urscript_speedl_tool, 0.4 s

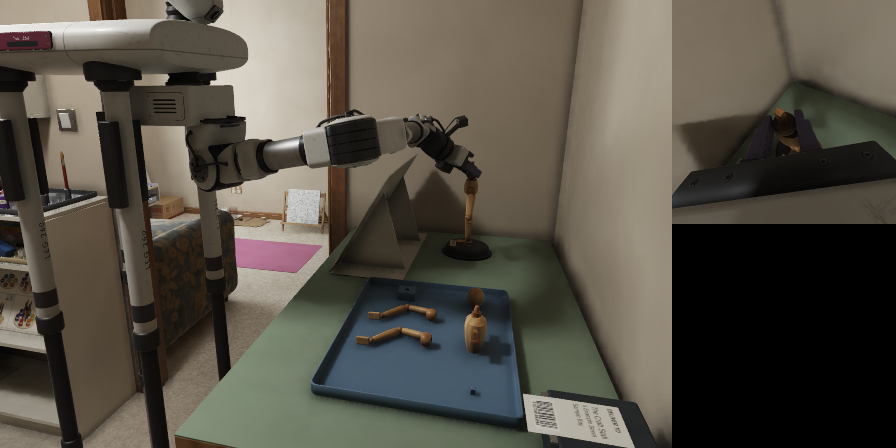R 368 234 1321, 73 53 42, 47 5 -88, 29. Base. Camera 477, 0 28 96, 100 1 0

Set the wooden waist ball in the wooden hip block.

speedl(in_tool([-0.010, -0.001, 0.006, 0.00, 0.00, 0.00]), a=5)
rq_move(254)
set_base([0.000, 0.000, 0.000])
